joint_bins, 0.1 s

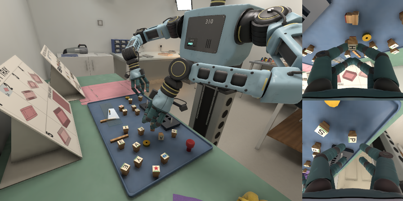R joints 55 70 -81 124 -90 66 22, 320 -171 69, -18 38 -91, -89 -45 0, 30, tips 19 -23 131, 19 23 131, -19 23 131, -19 -23 131. L joints 50 52 -73 122 -133 69 127, 448 117 79, 36 -23 -91, 53 85 0, 13, tips 18 15 129, 19 -15 130, -19 -5 127, -19 5 127. Torso joints 726. Base. Camera 671 471 374, -49 -75 -44, -85 52 6

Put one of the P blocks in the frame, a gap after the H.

128 128 128 128 128 128 128 68 128 128 128 128 128 128 128 128 128 128 128 128 132 130 128 124 151 122 82 0 128 128 128 128 128 128 128 128 128 128 128 128 128 128 128 128
